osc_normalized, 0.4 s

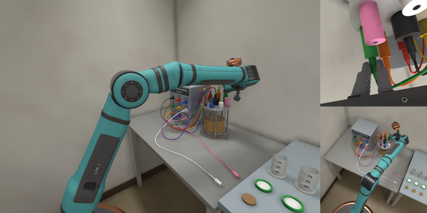R 928 301 1032, 17 85 -51, -98 20 0, 12. Base. Camera 345 -469 1251, 19 93 -31, 97 -22 -7

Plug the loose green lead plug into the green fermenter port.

[0.008, -0.003, -0.006, 0.009, 0.004, 0.201, 0.99, 0.000, 0.000, 0.000]
